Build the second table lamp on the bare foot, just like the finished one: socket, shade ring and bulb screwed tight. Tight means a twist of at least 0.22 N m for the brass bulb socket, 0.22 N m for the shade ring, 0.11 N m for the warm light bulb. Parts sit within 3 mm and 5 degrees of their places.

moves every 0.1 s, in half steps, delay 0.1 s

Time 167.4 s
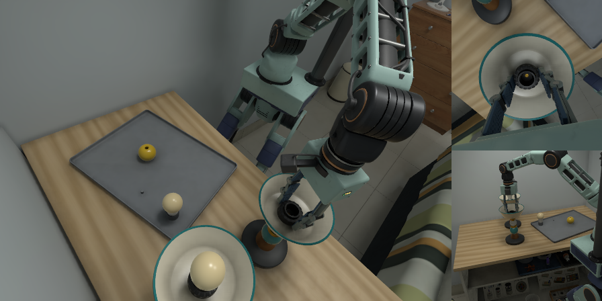C549 R557611308499600501475499597054e573521391

R500498500496612498500
R500498500497612500500e530506499
R500498500497612500500
R500498500497610503500
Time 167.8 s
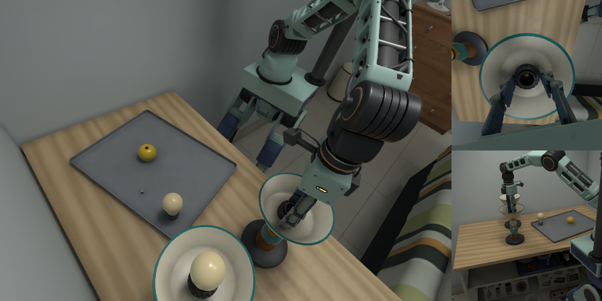C549 R557611308501600501557499582054e578522390

R500498500499610501500
R500498500499604501510
R500498500499564501500
R500498500499522501500
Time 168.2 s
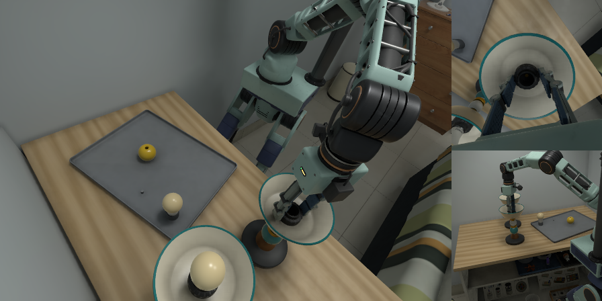C549 R557611308501600500599499513055e583524390

hold
hold
hold
R499502501501452501500
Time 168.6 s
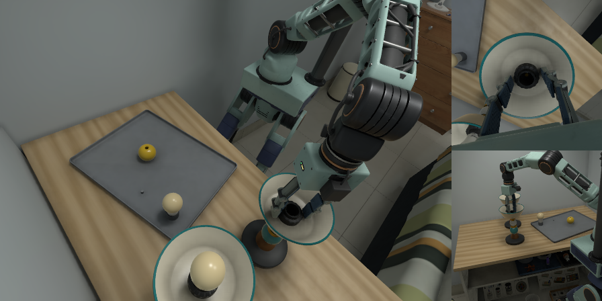C549 R557611308500600500600500503064e584524390

R499502501501404501500
R500500500501388501500
R500498500501390501500
R500500500500390500500
